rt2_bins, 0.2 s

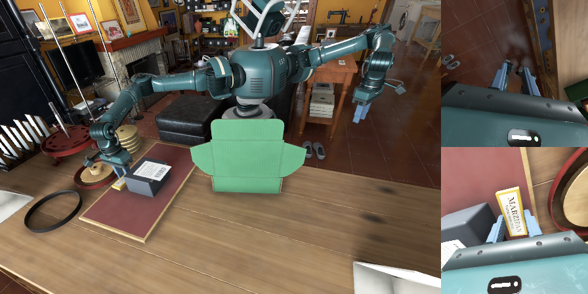R 243 -685 884, 5 5 -100, -71 -70 -6, 40. L 440 218 1014, -1 0 -100, 26 -97 0, 32. Base. Camera 956 -518 1450, -77 25 -59, 35 93 -6

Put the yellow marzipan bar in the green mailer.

0 128 128 154 128 128 128 174 128 128 128 128 128 128 181 128 128 128
